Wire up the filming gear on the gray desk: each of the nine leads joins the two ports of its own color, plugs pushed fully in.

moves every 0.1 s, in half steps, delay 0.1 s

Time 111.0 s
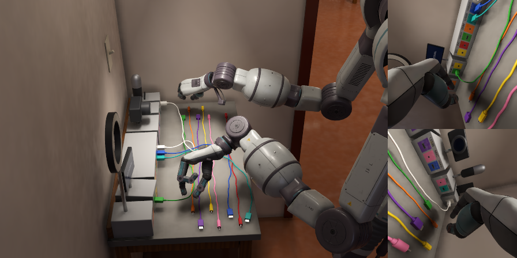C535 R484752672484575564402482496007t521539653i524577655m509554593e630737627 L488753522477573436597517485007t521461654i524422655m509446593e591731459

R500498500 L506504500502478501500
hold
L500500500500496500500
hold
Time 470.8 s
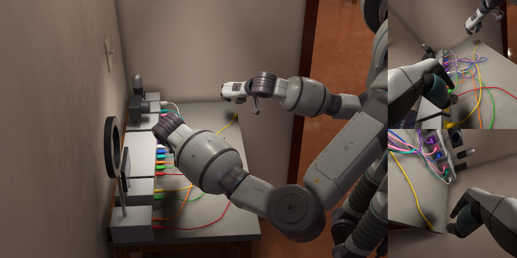C535 R532750658507575565406483530007t521539653i523577655m509554593e664741618 L476740549499600508515508401007t521461653i524422655m509445593e552693436

R501522490513506492500e490498505
R500534487518510489500e484502497
R503544484521512486500t500501500i500499500e477502499
R501542484524512484500e472502495
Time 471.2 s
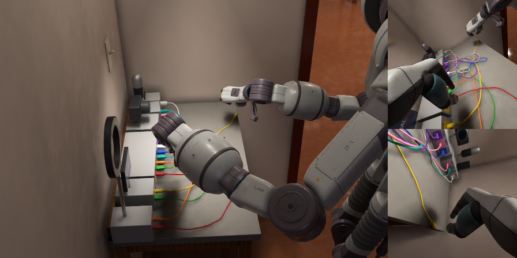C535 R533754657514570570407485533007t521539653i523577655m509554593e662741619 L476740549499600508515508401007t521461653i524422655m509445593e552693436

R500540485522510484500e474502490
R502538488514506488500e482502497
R502530494e490498512
R502524501503502499500e496498511
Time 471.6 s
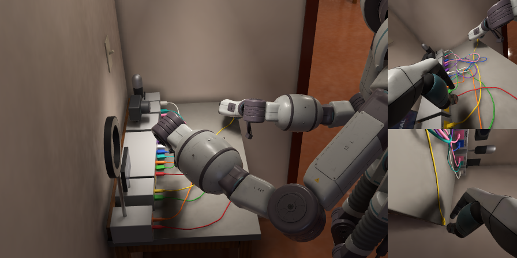C535 R533762654526556579408490538006t521540653i523577655m509554593e657742618 L476740549499600508515508401007t521461653i524422655m509445593e552693436

R500518500
R500516500
R500510500t500501500i500499500
R505504497499496502500
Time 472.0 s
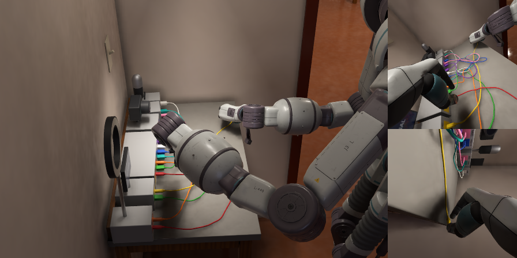C535 R533766654527555579408490538005t521540653i523576655m509554593e656741619 L476740549499600508515508401007t521461653i524422655m509445593e552693436

R511502497499490502500t500501500
R515500498499486502500t500501500
R515500498499486502500t500501500i500499500
R514502496499486502500t500501500
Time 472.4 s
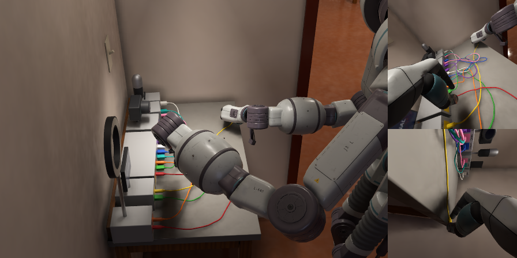C535 R535767654520556581406489531004t521541653i524576655m509554593e663740622 L476740549499600508515508401007t521461653i524422655m509445593e552693436

R511502497501488503500
Ri500499499
R503500499500498500500
hold
